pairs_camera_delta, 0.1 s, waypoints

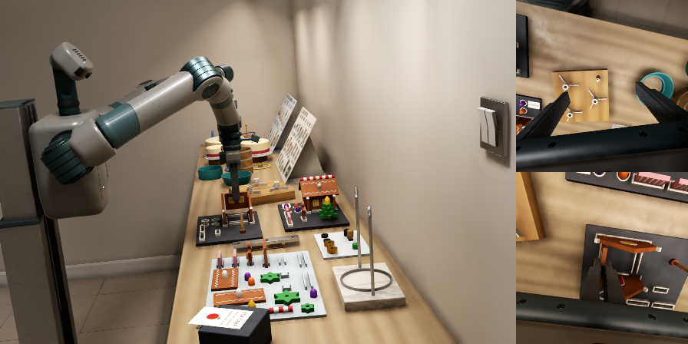R -75 84 2081, 8 97 23, 7 23 -97, 7. L -116 -121 2360, 8 97 23, -40 -18 90, 128. Base. Camera 643, -8 -97 -23

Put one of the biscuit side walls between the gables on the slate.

R: position x=+1 y=+14 z=+4 rotation rx=-0.2 ry=-0.7 rz=-0.2 grip=-1 | L: position x=+0 y=+0 z=+0 rotation rx=+0.4 ry=+0.4 rz=+0.1 | base forward=+0 left=+0 turn_left=+0.0
